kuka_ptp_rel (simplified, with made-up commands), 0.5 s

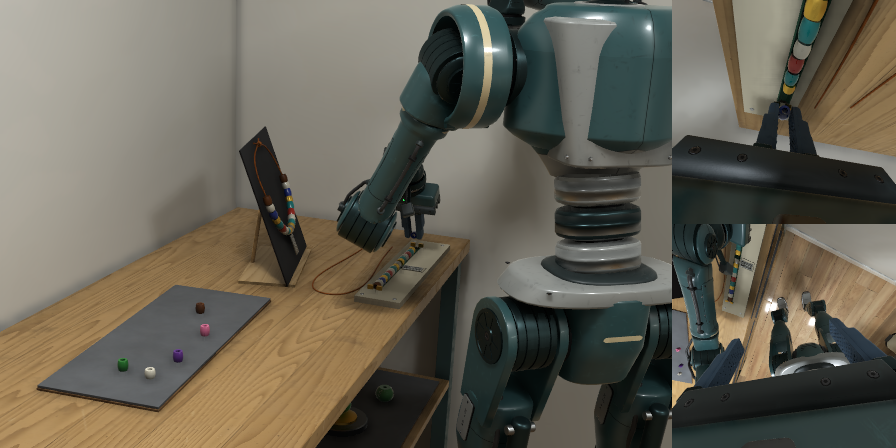R joints 97 4 -73 110 103 -104 108, 284 49 361, 0 0 -100, 0 -100 0, 110. L joints 22 18 -31 96 28 -78 -2, 505 113 54, 37 -26 -89, 57 82 -1, 15. Torso joints 495. Base. Camera -1216 732 601, 93 -24 -28, -24 -97 4

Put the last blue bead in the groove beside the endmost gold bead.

L: PTP_REL {A1 -1.38, A2 -0.14, A3 -0.58, A4 -2.78, A5 -0.61, A6 4.49, A7 -1.53}
L: GRIP(12.6)
